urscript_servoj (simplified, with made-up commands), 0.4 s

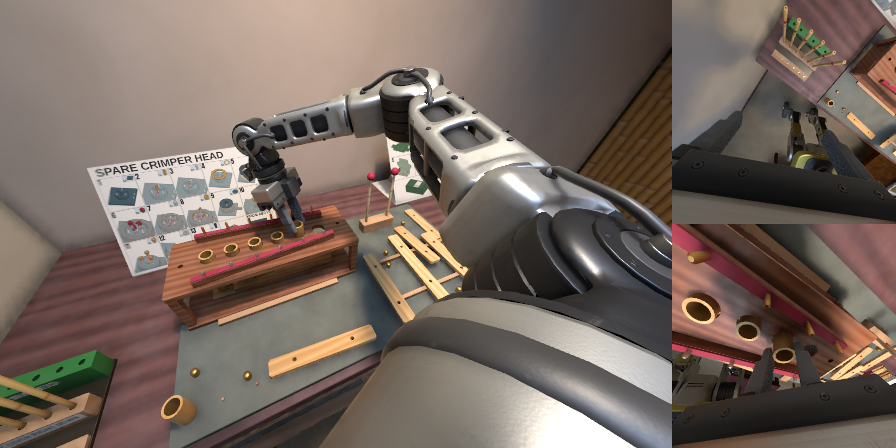R joints 104 42 -116 80 -73 94 11, 459 -291 173, -30 -12 -95, 38 -92 0, 29. L joints -14 136 38 95 136 -99 30, 371 291 454, 0 0 -100, 0 -100 0, 110. Torso joints 479. Base. Head -46 40. Camera 99 -61 522, 53 -55 -64, -72 -70 0
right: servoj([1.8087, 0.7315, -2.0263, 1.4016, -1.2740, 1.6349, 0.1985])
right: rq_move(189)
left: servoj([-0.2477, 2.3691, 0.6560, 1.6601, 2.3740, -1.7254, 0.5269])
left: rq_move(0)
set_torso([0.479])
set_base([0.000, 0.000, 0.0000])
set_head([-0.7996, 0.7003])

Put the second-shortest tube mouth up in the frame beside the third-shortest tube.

right: servoj([1.7758, 0.7270, -2.0333, 1.3981, -1.2940, 1.6020, 0.2025])
right: rq_move(212)
set_base([0.000, 0.000, 0.0001])
set_head([-0.7980, 0.7000])
